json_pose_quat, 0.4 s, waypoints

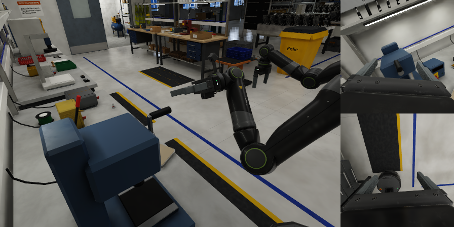R 642 -234 1098, 0 0 -100, 0 -100 0, 110. L 469 551 1320, 21 98 -5, 88 -21 -44, 110. Camera 3 912 1578, 72 -49 -50, -58 -81 -4
{"right": {"position": [0.642, -0.234, 1.098], "rotation": [0.001, 1.000, 0.000, 0.000], "gripper": 0.110}, "left": {"position": [0.469, 0.551, 1.320], "rotation": [0.542, -0.651, -0.318, -0.425], "gripper": 0.110}}

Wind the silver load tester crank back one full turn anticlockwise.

{"right": {"rotation": [0.000, 1.000, 0.000, 0.000]}, "left": {"position": [0.466, 0.534, 1.276], "rotation": [0.641, -0.638, -0.301, -0.303]}}
